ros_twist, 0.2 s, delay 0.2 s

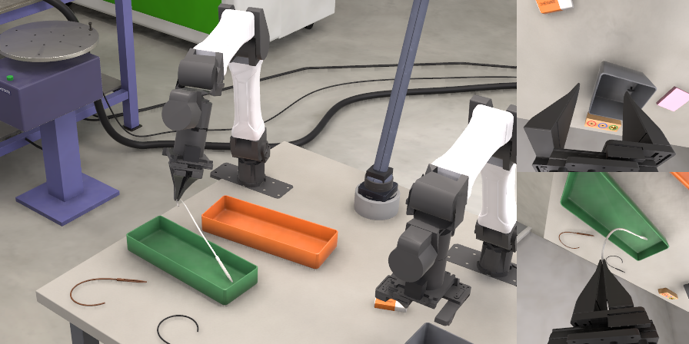R 413 -235 163, 38 5 -92, -65 73 -23, 2. L 397 294 114, 3 -1 -100, 0 100 -1, 75. Camera 1510 680 1055, -72 -48 -51, -56 83 1

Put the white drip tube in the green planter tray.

right_twist: {linear: {x: 0.006, y: -0.096, z: -0.192}, angular: {x: -0.11, y: 0.26, z: -0.02}}
right_gripper: {position: 0.002}
left_twist: {linear: {x: 0.000, y: 0.000, z: 0.000}, angular: {x: 0.00, y: 0.00, z: 0.00}}
left_gripper: {position: 0.075}
